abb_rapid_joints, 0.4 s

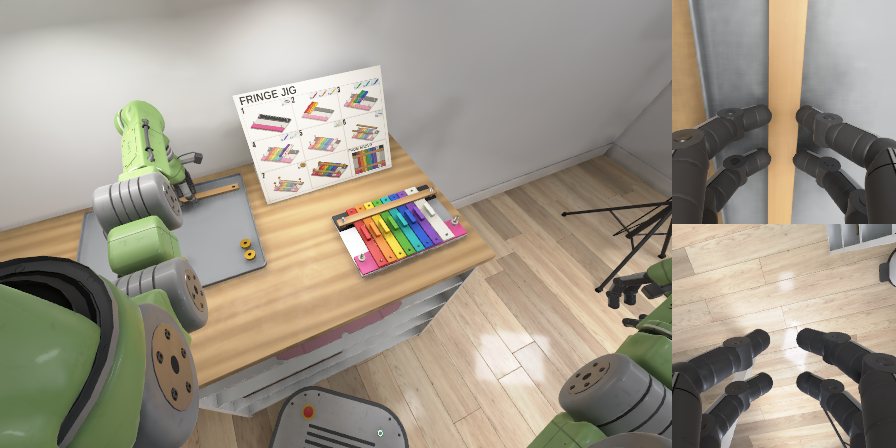R joints 40 -5 94 26 113 156 48, 423 -484 118, 0 0 -100, 91 42 -1, 18, tips 18 -17 147, 18 17 146, -18 17 146, -18 -17 146. L joints 39 49 33 9 36 -111 32, 550 580 20, 0 0 -100, -82 -58 0, 16, tips 18 16 146, 18 -17 146, -18 -17 146, -18 15 146. Torso joints 617. Base. Camera 105 18 655, 58 14 -81, 24 -97 0
T_ROB_R: MoveAbsJ [40.0,-4.6,94.3,25.9,113.1,155.7,48.1], vmax, fine, tool0;
T_ROB_R: g_MoveTo 18.1;
T_ROB_R: Set_thumb [18.4,-17.1,146.6];
T_ROB_R: Set_index [18.4,17.0,146.3];
T_ROB_R: Set_middle [-18.4,17.0,146.3];
T_ROB_R: Set_ring [-18.4,-17.0,146.4];
T_ROB_L: MoveAbsJ [39.3,48.9,32.8,9.2,36.0,-110.7,31.8], vmax, fine, tool0;
T_ROB_L: g_MoveTo 16.4;
T_ROB_L: Set_thumb [18.5,15.5,146.2];
T_ROB_L: Set_index [18.4,-16.9,146.0];
T_ROB_L: Set_middle [-18.4,-17.4,146.3];
T_ROB_L: Set_ring [-18.4,15.1,146.1];
Set_torso [617.2];
Set_base [0.0,0.0,0.0];

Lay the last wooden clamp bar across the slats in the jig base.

T_ROB_R: MoveAbsJ [40.0,-4.7,94.1,26.2,113.2,155.6,48.1], vmax, fine, tool0;
T_ROB_R: g_MoveTo 18.2;
T_ROB_R: Set_index [18.4,17.3,146.4];
T_ROB_R: Set_middle [-18.4,17.3,146.4];
T_ROB_R: Set_ring [-18.4,-17.3,146.5];
T_ROB_L: MoveAbsJ [37.7,35.2,52.4,16.7,47.9,-131.2,45.4], vmax, fine, tool0;
T_ROB_L: g_MoveTo 1.7;
T_ROB_L: Set_thumb [18.5,1.1,139.9];
T_ROB_L: Set_index [18.4,4.2,136.7];
T_ROB_L: Set_middle [-18.4,4.3,136.9];
T_ROB_L: Set_ring [-18.4,-5.8,136.6];
Set_torso [618.4];
